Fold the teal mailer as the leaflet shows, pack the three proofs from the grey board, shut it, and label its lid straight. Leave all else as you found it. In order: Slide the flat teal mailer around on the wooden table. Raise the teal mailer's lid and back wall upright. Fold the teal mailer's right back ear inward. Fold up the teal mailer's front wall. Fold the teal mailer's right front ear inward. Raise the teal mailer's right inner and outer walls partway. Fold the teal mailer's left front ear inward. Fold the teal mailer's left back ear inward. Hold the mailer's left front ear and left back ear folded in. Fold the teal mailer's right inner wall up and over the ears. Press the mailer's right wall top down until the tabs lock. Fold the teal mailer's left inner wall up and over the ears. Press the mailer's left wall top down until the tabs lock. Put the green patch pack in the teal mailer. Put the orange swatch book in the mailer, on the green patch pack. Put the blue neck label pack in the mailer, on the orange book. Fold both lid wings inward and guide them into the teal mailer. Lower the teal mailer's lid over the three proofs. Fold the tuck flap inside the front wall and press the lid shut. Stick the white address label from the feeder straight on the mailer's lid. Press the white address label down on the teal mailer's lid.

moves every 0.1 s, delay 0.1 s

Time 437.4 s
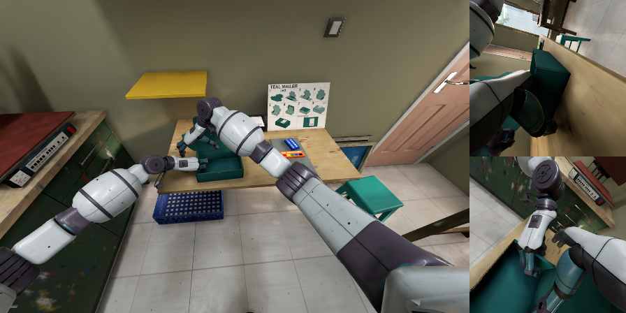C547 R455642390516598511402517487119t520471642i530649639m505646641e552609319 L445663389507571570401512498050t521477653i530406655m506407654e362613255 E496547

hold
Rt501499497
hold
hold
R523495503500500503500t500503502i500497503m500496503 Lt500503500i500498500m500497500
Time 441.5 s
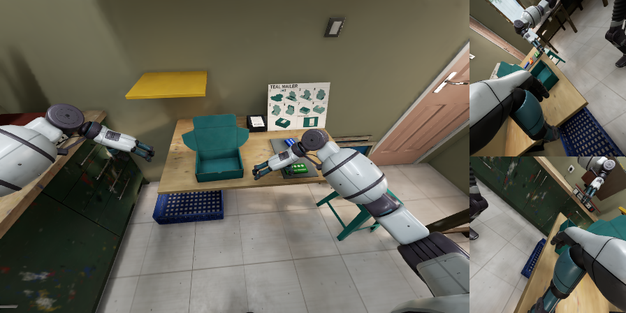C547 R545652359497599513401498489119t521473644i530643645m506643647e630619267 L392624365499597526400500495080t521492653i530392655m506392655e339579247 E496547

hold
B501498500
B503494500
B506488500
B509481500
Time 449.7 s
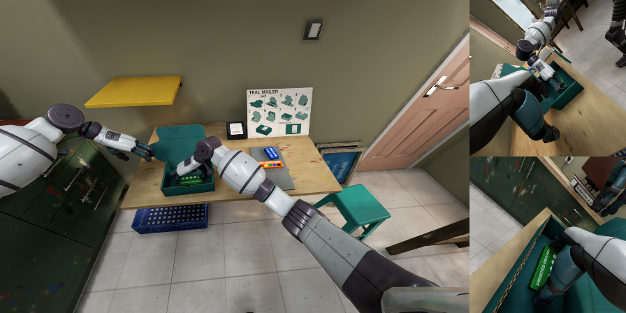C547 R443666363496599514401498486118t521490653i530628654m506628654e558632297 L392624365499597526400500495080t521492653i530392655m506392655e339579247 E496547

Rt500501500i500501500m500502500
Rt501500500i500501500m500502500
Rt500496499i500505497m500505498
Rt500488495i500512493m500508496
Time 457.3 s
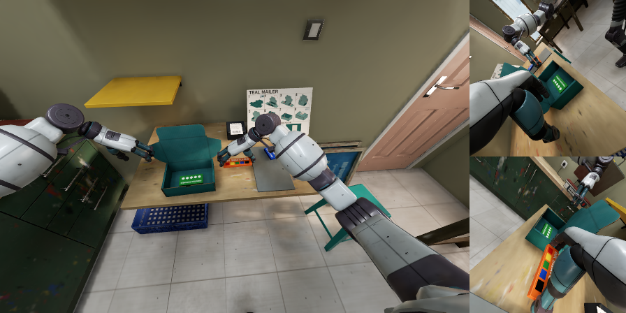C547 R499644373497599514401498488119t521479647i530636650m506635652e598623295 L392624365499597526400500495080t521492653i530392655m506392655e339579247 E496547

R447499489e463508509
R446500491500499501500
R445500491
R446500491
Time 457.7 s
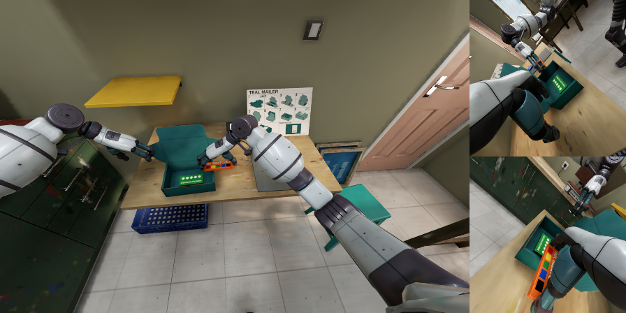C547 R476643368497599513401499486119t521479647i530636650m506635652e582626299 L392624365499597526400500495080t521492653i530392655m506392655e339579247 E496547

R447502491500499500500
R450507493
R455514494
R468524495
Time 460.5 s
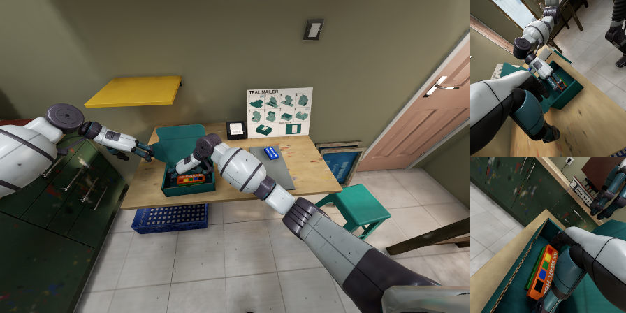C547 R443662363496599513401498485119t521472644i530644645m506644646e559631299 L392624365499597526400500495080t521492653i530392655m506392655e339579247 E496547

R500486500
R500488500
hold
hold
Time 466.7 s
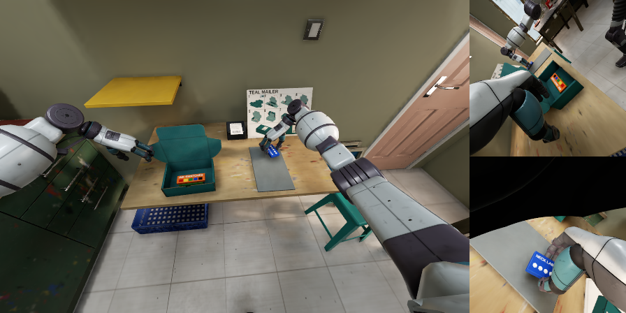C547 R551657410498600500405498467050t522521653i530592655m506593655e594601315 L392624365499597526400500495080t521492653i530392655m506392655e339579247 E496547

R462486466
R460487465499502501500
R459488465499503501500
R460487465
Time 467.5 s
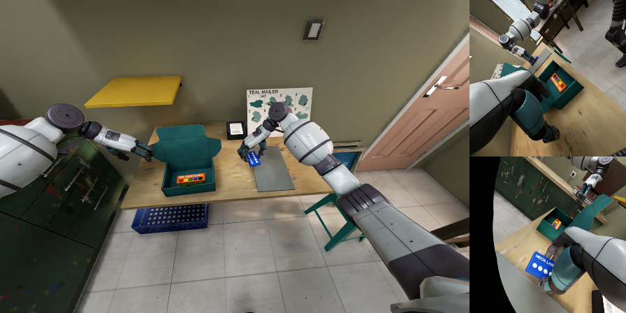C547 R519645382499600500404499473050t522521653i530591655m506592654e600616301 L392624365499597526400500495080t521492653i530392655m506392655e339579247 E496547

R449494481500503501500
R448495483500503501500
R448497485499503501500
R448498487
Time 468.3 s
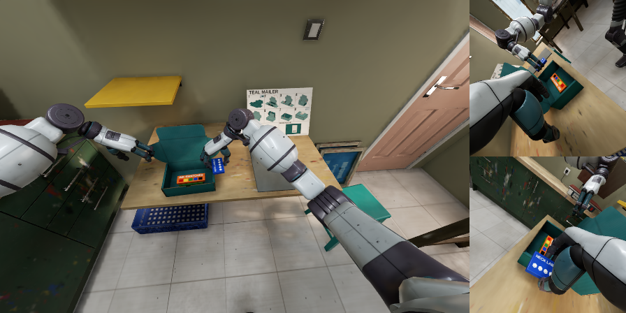C547 R475642368499600499402499481050t522521653i530591655m506592654e577622305 L392624365499597526400500495080t521492653i530392655m506392655e339579247 E496547

R448504492501502501500
R450507493501502501500
R458516495
R468524498
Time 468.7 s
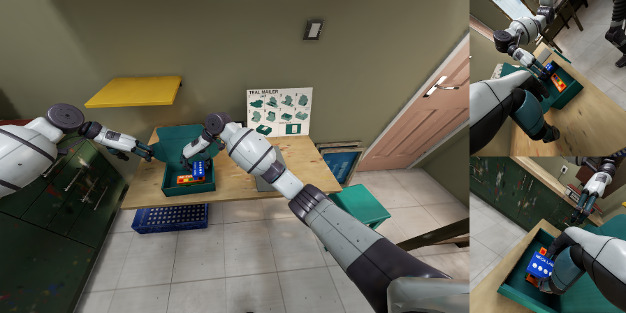C547 R452643365498600499401498484050t522521653i530591655m506592654e562623307 L392624365499597526400500495080t521492653i530392655m506392655e339579247 E496547

R482528499
R494525500
R500521500
R501516500
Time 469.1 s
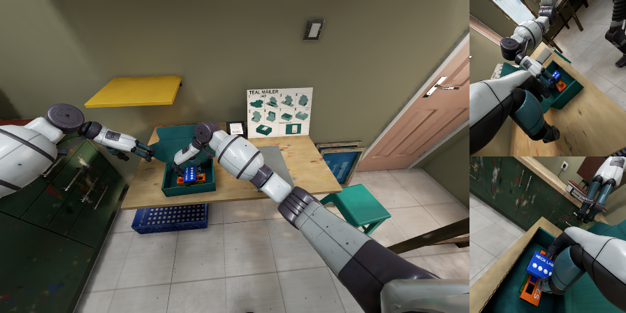C547 R443654364498600499401498484050t522521653i530591655m506592654e555625305 L392625365499597526400500495080t521492653i530392655m506392655e340579247 E496547

R500508500
R500502500
hold
hold
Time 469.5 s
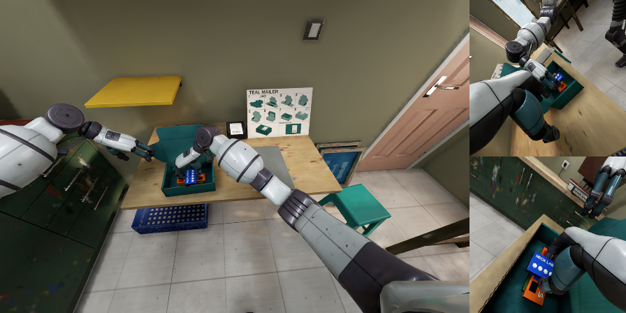C547 R443658364498600500401498484050t522521653i530591655m506592654e555627304 L392624365499597526400500495080t521492653i530392655m506392655e339579247 E496547

hold
hold
Rt501505500i500497500m500498500 L523500501500499500500
Rt500501500i500499500m500499500 L542500501500498500500
Rt500499500i500501500m500501500 L537501501
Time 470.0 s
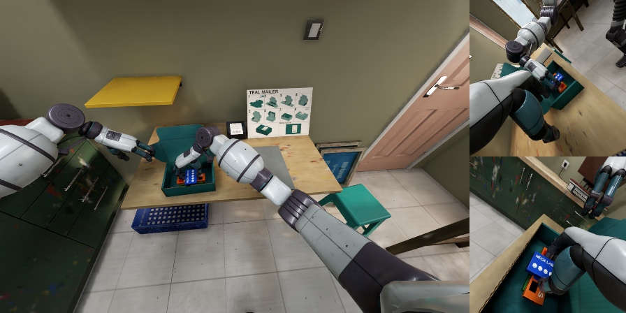C547 R443658364498600500401498484050t522521653i530591655m506592654e555627304 L395624365499597526400500495080t521492653i530392655m506392655e340580248 E496547

R501497501 L519500501
R500493500t500499500i500501500m500502500
R499488500i500501500
R501481499t500495500i500506500m500505500
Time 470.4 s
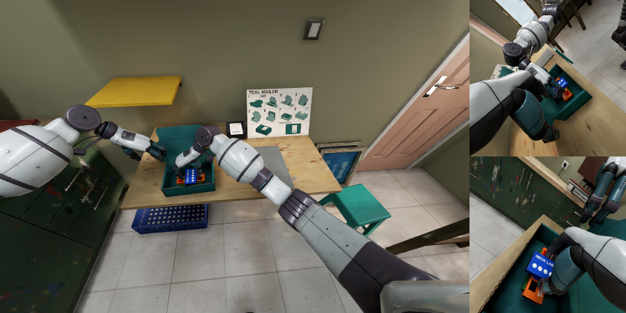C547 R443656364498600500401498484054t522519653i530593655m506593655e554626304 L405625366498597526400500494080t521492653i530392655m506392655e342582250 E496547

R506475500501500499500t500492500i500510500m500509500
R517471501503500499500t500490500i500512500m500511500
R527469503505500500500t500492500i500510500m500510500 L501500500
R537469507507498501500t500496500
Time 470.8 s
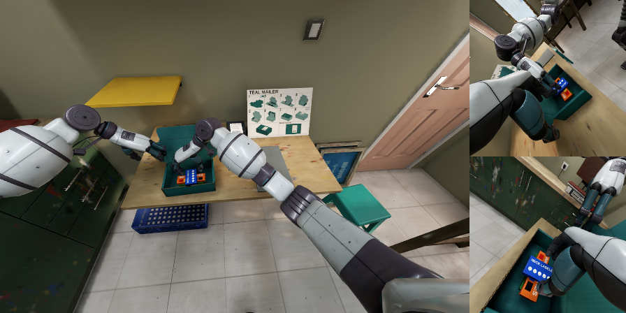C547 R446646364499600502401499484070t522512653i530602655m506602655e558624306 L405625366499597526400500494080t521492653i530392655m506392655e342582250 E496547

R542471511508497501500
R544473515509497501500
R544474516509496501500
R544475516508496501500
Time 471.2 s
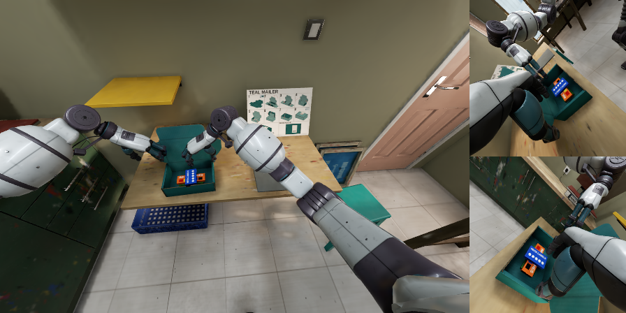C547 R463634369497599515402499481080t521508653i530608655m506608655e572621307 L405625366499597526400500494080t521492653i530392655m506392655e342582250 E496547

R541477515508497501500
R526486510505498501500
R509495503
hold
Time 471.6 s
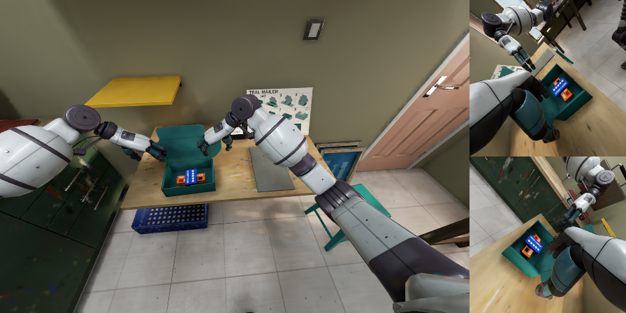C547 R479624376493596526403500476080t521508653i530608655m506608655e585617307 L405625366498597526400500494080t521492653i530392655m506392655e342582250 E496547

hold
hold
hold
L501499500
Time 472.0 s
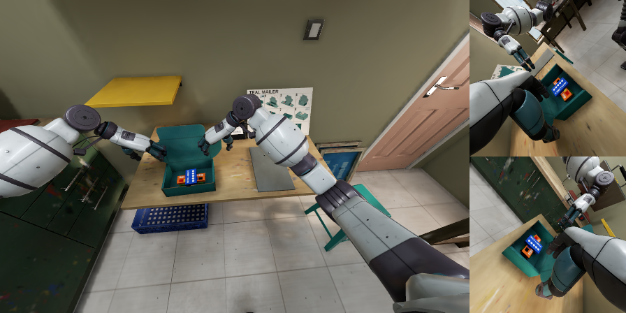C547 R479625375494597525403500476080t521508653i530608655m506608655e585617307 L405625366498597526400500494080t521492653i530392655m506392655e342582250 E496547

hold
hold
hold
R500499507499493501500t500504500i500498500m500496500 L499499506499507499500t500496500i500503500m500504500
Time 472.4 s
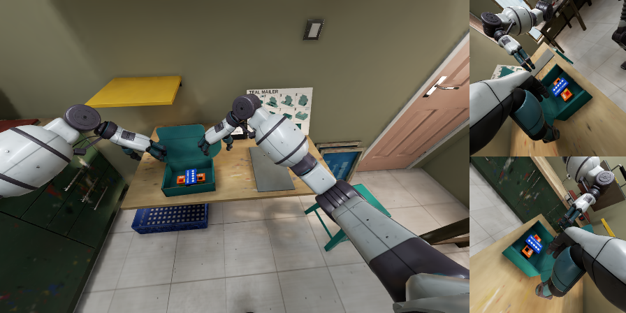C547 R479625375494597525403500476080t521508653i530608655m506608655e585617307 L405625366498597526400500494080t521492653i530392655m506392655e342582250 E496547

R500498513498486502500t500505500i500496500m500495500 L497498513498513498500t500495500i500504500m500505500
R499497517497483503500 L497498517498516497500i500504500
R499499516497484502500i500499500m500499500 L497499517498517497500t501492500i500505500
R499498515497484502500t500512499i500493499m500496499 L496498516498517497500t500500499i500501500
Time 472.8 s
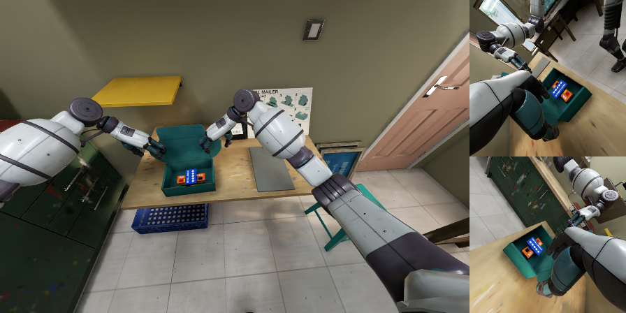C547 R479624380486597520410496457072t522512653i530604655m506604655e582613311 L405624370507597524401504512071t521488653i530396655m506396655e346585258 E496547

R499497514497484502500t500501500i500499500m500499500 L496496515498516498500t500494500i500504500m500503500
R498497514498484502500t500498500 L498497515498516498500t500503500i500499500m500501500
R496498513498485502500m500502500 L500498515498515498500m500499500
R491499509498489501500 L505499513498513499500m500499500
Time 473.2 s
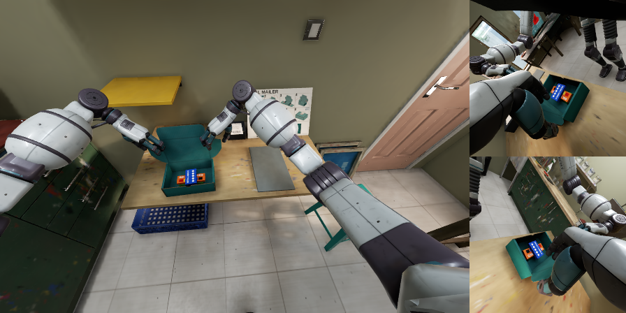C547 R478623386479597513423491437068t521514653i530603655m506602655e574607318 L404623377516597519407509536066t522485653i530398655m506398655e354586272 E496547

R485499505499493500500 L511499511499509499500m500499500e514496523
R481499501500496500500 L518499508499505500500
R481500498e490493506 L520499505
R487500498e497494504 L515500502
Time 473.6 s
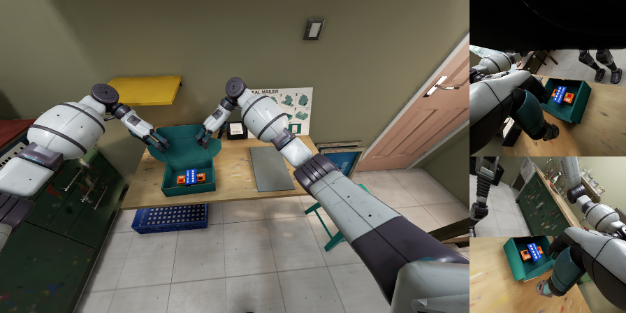C547 R471622388477597508429489430070t521513653i530603655m506603654e566602322 L410622381520597515412511547070t522487653i530397655m506397655e361585281 E496547

hold
hold
hold
hold
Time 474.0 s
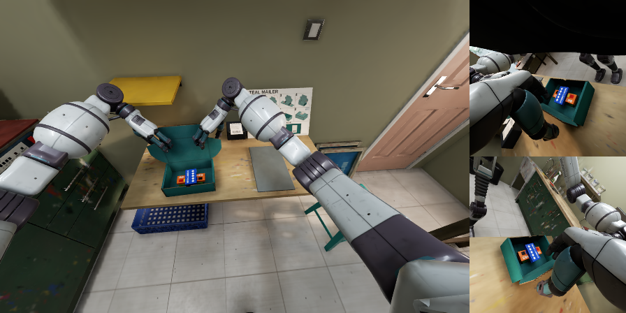C547 R469622388477597509429490430070t521513653i530603655m506603654e565601323 L412622381519597515412510546070t522487653i530397655m506397655e362586283 E496547

hold
hold
L499501500
hold
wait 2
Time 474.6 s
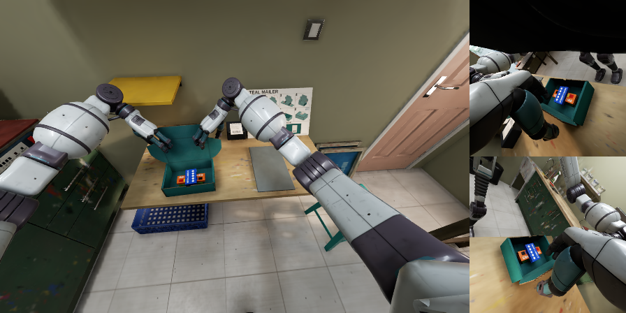C547 R469622388477597509429490430070t521513653i530603655m506603654e565601323 L412623381519597515412511546070t522487653i530397655m506397655e362586283 E496547

R500500499500506500500t500504500i500497500m500497500 L501500499500495500500t500496500i500503500m500504500
R500500498500511500500t500506500i500495500m500495500 L502500498500489500500t500495500i500505500m500505500
R501500497500513499500 L501500496501487501500t500495500m500505500
R501499496501512499500t500504500i500495500m500495500 L500499495501488501500t500496500i500505500m500501500
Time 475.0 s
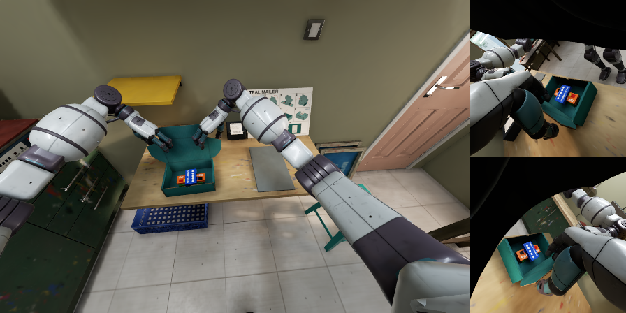C547 R469623387478597511422490438063t522517653i530600655m506600654e567603321 L412623381517597516408510537063t522484653i530401655m506400655e360587280 E496547

R501501495501511498500t500504500i500495500m500495500 L500500495500489501500t500496500i500505500
R501502495500511498500i500494500m500495500 L500502495500489502500t500496500i500505500m500499500
R501501495500512499500t500504500i500494500m500495500 L501502495500489502500t500496500i500506500
R501501495500512499500t501499500i500494500m500495500 L501502495499488502500t500496500i500506500
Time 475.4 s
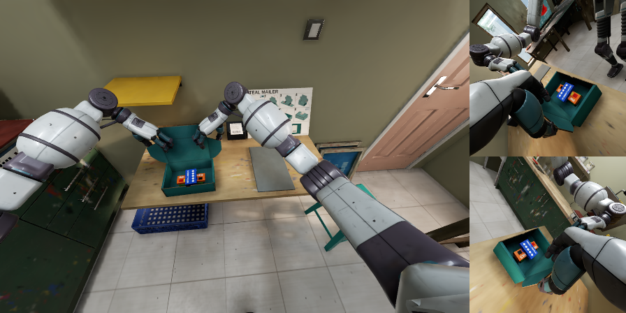C547 R470623385484597515412493452055t520520653i530594655m506596654e572606319 L412623379511597519403507521057t521480653i530406655m506400655e356587274 E496547

R500501495500511498500i500494500 L502501495499488501500t501501500i500506500
R499501496500511498500i500494500m500494500 L503501496500489501500i500506500
R498501497499511498500i500494500 L503501497500489502500i500506500
R498501497499510498500i500494500m499494500 L504501497499490502500i500506500e493495491
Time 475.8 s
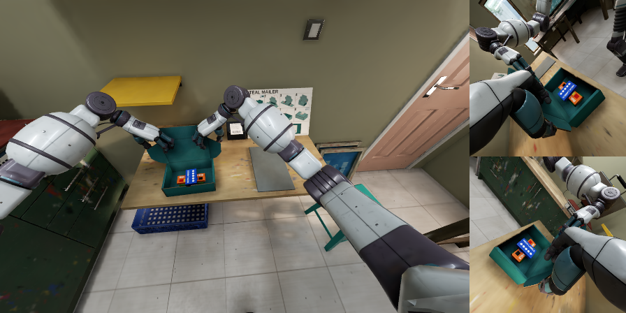C547 R469623383489598517406495467051t519518653i530586655m507593655e575609316 L413623377506598520400505505054t519481653i530414655m506399655e352587268 E496547

R497501497500509498500i500494500m499494500 L503501498499491501500i500506500m499500500
R497501497500509498500i500494500m499494500 L503501498499492501500i500506500
R497501498500508499500i500494499m500494499 L504501498499492501500i500506500
R498501499500507499500i500493499m500493499 L504501499500493501500i500506500
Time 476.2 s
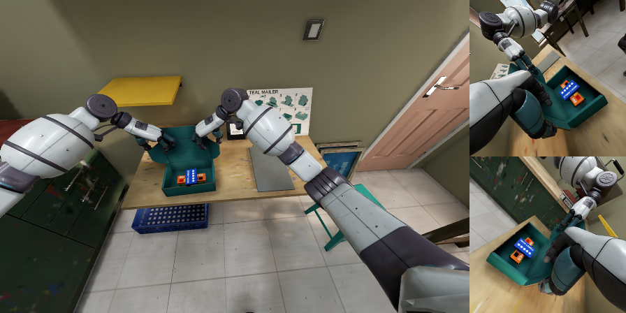C547 R468623382494598517402497479046t519517653i530579655m506588655e576611315 L414623376502598518400503493051t518482653i530421655m506400654e350586265 E496547

R498501499499506499500i500494500 L503501500500494501500i500506499
R498501499499506499500m500494499 L503501500499494501500i500506499
R498501499499505500500i500496500m499495500 L502501500499494500500i500506500
R498501499500505500500i500494500m499495500 L502501500499495500500
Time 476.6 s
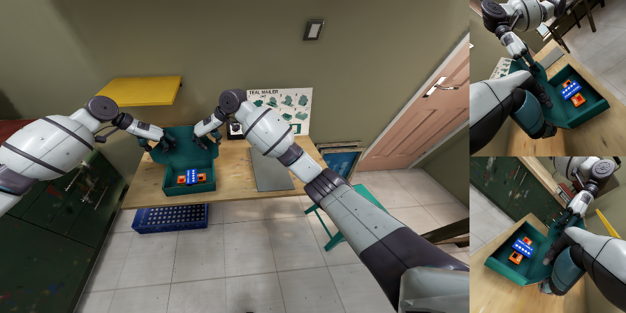C547 R468623381496598517401498487040t519517653i530572655m506582654e576611315 L415623376499598517401502484047t518482653i530429654m506401654e349586264 E496547

R498500499500505500500m500495500 L502501500499495500500i500504500
R498500500499504500500i500495500m500494500 L502500501500496500500t503491499i500504498m500501500
R499500500499504500500i500496500m500494500 L502500501500496500500t504477497i500511495m500506499
R499500500m500494500 Lt505464492i499518491m500511498
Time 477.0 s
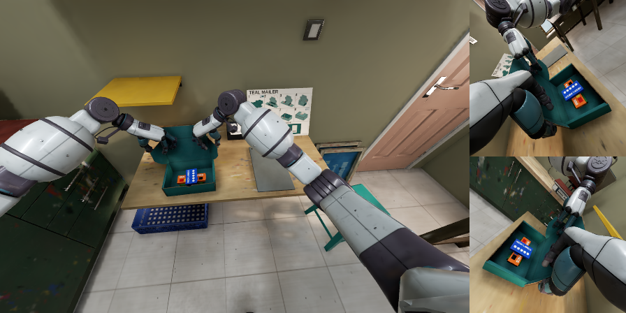C547 R467623381497599516400498493035t519516653i530566655m506576655e575612314 L416623376498599517402502479041t519479653i530435653m506401654e349586263 E496547

R498500499500502500500m500494500 L503500500499497500500t505464490i499518491m500511497
R496500498500502500500m500494500 L504499499t504472491i499513494m500511498
R496500498m500494500 L505499499500499500500t503476492i499516495m500508499
R496500498t501509500i500499500m500497500 L505499499t503476492i498517494m500507500
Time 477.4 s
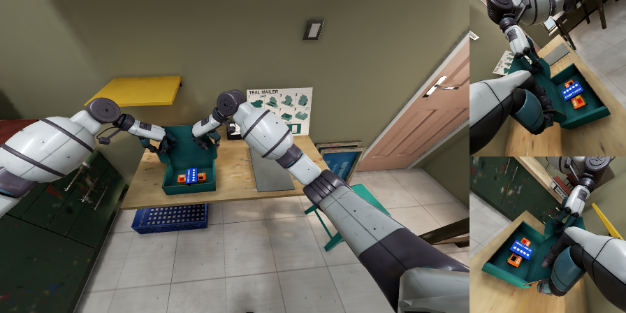C547 R466624380498599516400499496032t521514653i530564655m506569655e575612314 L417624375498599516403502475010t522460650i531444650m506415651e349586263 E496547

R495500498500501501500t502522497i500490496m500497497 L505500499t503473490i497518492m500506499
R495500497t503536494i499482492m500493496 L505500499500499500500t504469488i498517491m500507499
R495499497t503543489i498477488m501490494 L506499499t505467487m500506499
R496498498500500500500t502532490i499485492m501493496 L505499499t505466488
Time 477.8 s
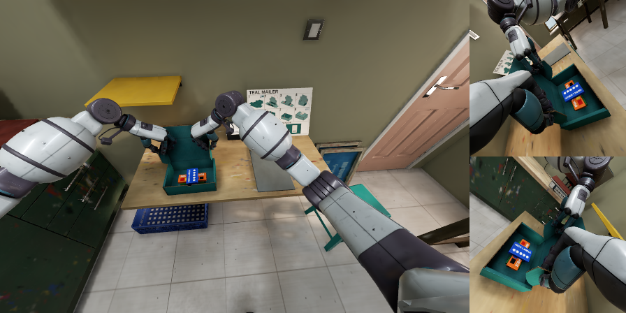C547 R465624379498599516400498497004t523533652i529553650m506563652e575613313 L418624375498599516404502474006t521462652i530446651m506423650e349586263 E496547

Rt502531490i499484492m500492497 Lm500502500
R497499499500500500500m500494499 L503500500
Rt502531490i499482491m500494500 Li498519489
Rt503533488m501495500 L502500500
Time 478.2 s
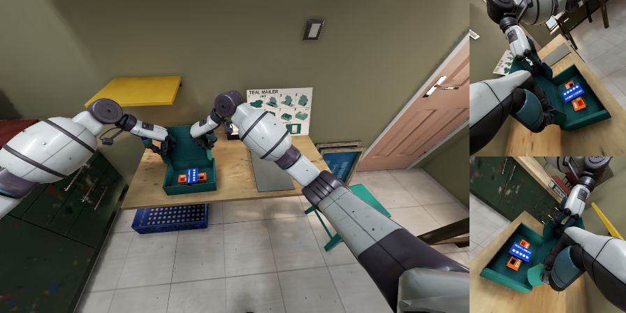C547 R464624379498599516400498498000t523535652i529553651m507553649e574613313 L419624375497599515404502473005t522461652i529445652m506426650e349586263 E496547

Rt503534488i499482490
hold
R498500498501500500500t502532489i499485492m499498499 L502500499501501500500t504470489i498518491
R502502492507501501500t501525492i499489494m498500499 L505503494507502501500t503477492i498514493m500497501
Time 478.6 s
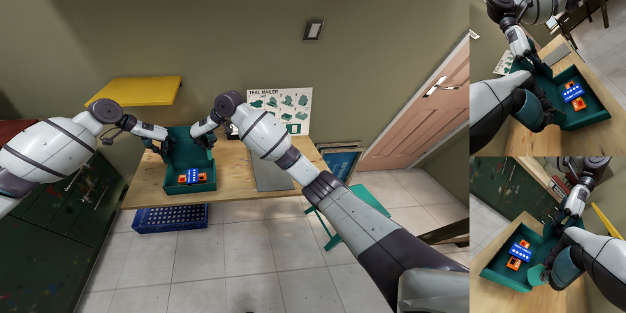C547 R464624379498599516400499498000t523535652i529553651m508552650e574613313 L419624375497599516404502473005t522461652i530445652m506426650e349586263 E496547

R505505486514501502500t500518495i500493497m499502501 L507506488514503501500t502484495i499510495m500495502
R505507481517501502500t500512497i500497498m499503501 L507510482517503502500t501489497i499506497m500494503
R503509480518500502500t500509498i499498499m500502501 L506511481518502502500t500491498i498504498m500495502
R502510482518500502500t499507499i498500500m500501501 L505512482518501501500t500492498i498503499m500496501
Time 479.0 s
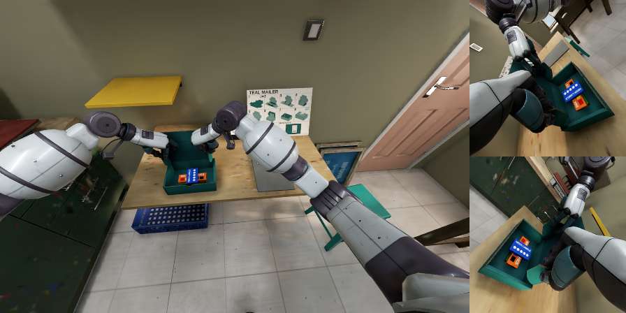C547 R466626375497594535400496500000t523535653i530553651m506555651e581618308 L421626371495594534403503476009t522463653i531445652m506421653e345587254 E496547

R502512483518500502500t500507499i499502501m500502502 L504514483518501501500t500493498i499502499
R501514483518499502500t500506499 L503515484518501502500t501494498i500502499e487491465
R501515484518499502500t501504499m500502501 L503516484518501502500t502496499i500502499m500499500
R501516485518500502500t501502500 L503517485518501501500
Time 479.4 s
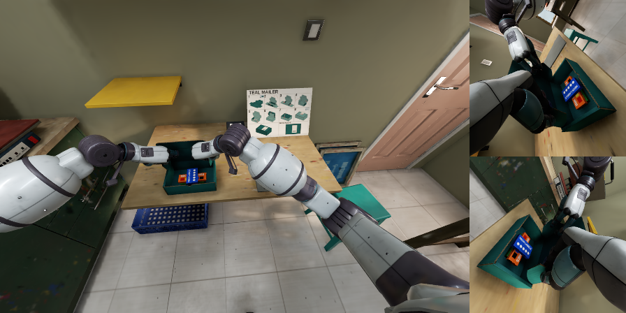C547 R467629369494583555400494499000t522535653i529555652m506557653e589626296 L422629365493583555403506478012t521464653i529445652m506418653e339584238 E496547

R501517486518500502500 L503518486518501501500i500499501m500499501
R500518487518499502500 L502519488518500502500t502495500i500498501
R500518488518499502500i501500500 L502519489518500502500
R501520488518500502500 L503520490518501502500
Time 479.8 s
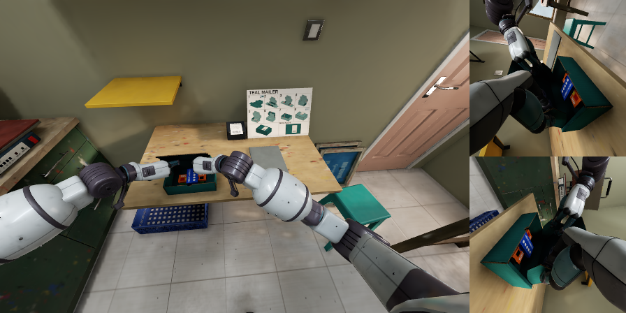C547 R468636363491564576400491496002t522534653i529555652m506558653e595635282 L422636359490564576402509480014t521464653i529444653m506417654e336584226 E496547

R501520489519500502500 L503519490518501502500e512532469
R500521490519500502500 L503520491518500502500e519541466
R500520492517500502500 L502519493517500502500e524544465
R500512495511500501500 L500512496512500501500t501496499
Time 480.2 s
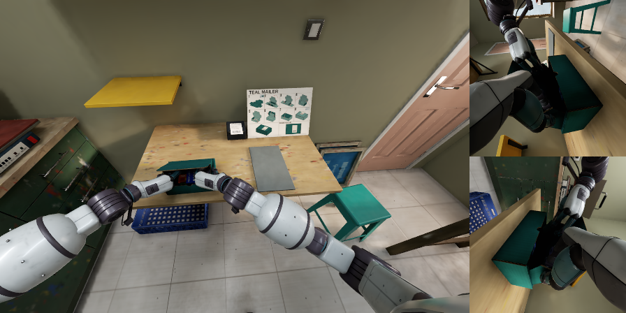C547 R468643359490542590401489494002t521534653i530554652m506558653e597643264 L423643356489542590402511483014t522464653i529443653m506417654e341596212 E496547

hold
Rt502504499
hold
hold
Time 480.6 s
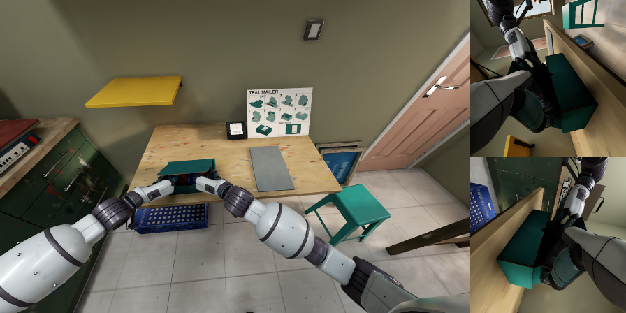C547 R468644359490536593401488493002t521534653i530554652m506558653e597646257 L423645355489536593402512484014t522464653i529443653m506417654e346603207 E496547

Lt500499500
L500501500t500501500i500499500
Lm500499500
Lt500501500i500498501m500498500
Li500495502
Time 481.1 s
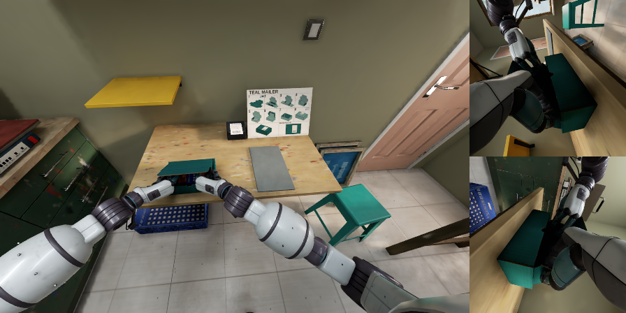C547 R468645359490536593401489493002t521534653i530554652m506558653e597646257 L423645355489536593402512484015t521467654i529446652m506417654e346604206 E496547

Lt501502500i500491503m500496500
Lt501505499i500486502m500493500
Lt501508499i500483501m500491500
Lt501511499i501478500m500489500
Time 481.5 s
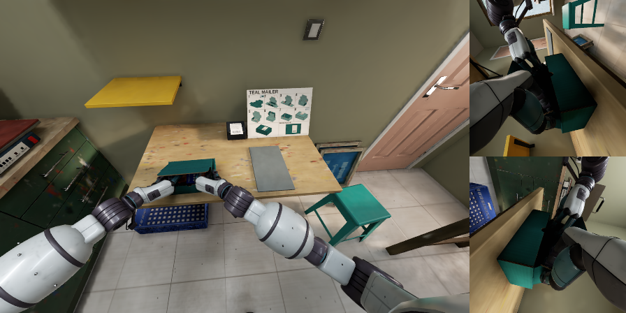C547 R468645359490536593401489493002t521534653i530554652m506558653e597646257 L423645355489536593402512484025t521470654i529438655m506412654e346604206 E496547

L499500500t501513499i501475500m500489500
L499500500t500510500i500477500m500489500
Li500484500m500492500
Rt502502500i500502501 Lt499500501m500496500
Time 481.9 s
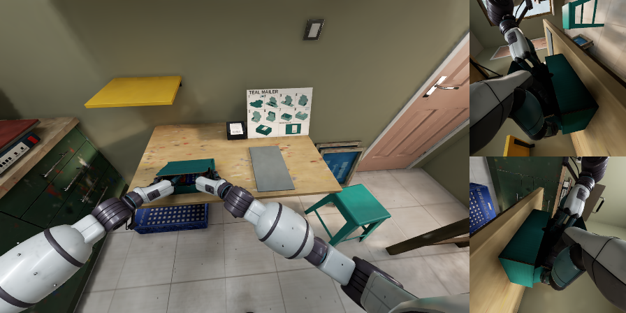C547 R468645359490536593401489493001t522534653i530554652m506558653e597646257 L423645355489536593402512484059t522484652i530410655m506398654e346604206 E496547

Rm500501501 Lt500498500m499500500
L500499498t500497500m500502500
Rt500503499i500502501 L499498496m500503500
L500496490m500503500
